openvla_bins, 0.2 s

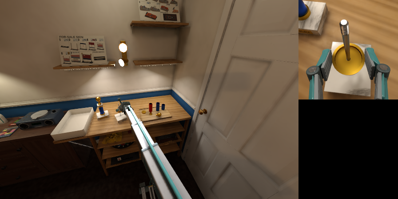R -329 113 1103, -49 26 83, 77 -32 56, 53. Camera 783, 0 -86 -50

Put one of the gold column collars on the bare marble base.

128 148 140 128 128 128 115
